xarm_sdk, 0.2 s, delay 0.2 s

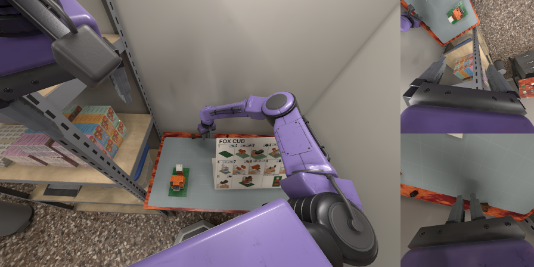R 595 -231 85, 7 1 -100, -11 99 0, 18. L 328 80 620, 26 14 -96, -45 89 1, 94. Base. Camera 122 -25 756, 59 -21 -78, -34 -94 0
right.set_servo_cartesian([594.7, -231.3, 85.3, 180.0, 3.9, -173.8])
right.set_gripper_position(163)
left.set_servo_cartesian([327.9, 79.6, 620.0, 179.4, 17.1, -153.2])
left.set_gripper_position(850)
base.move(0.0, 0.0, 0.0)

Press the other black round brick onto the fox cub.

right.set_servo_cartesian([593.5, -356.6, 63.8, 180.2, 5.0, -194.2])
left.set_servo_cartesian([327.8, 79.0, 620.2, 179.4, 17.1, -153.2])
base.move(-0.1, 0.0, 0.0)
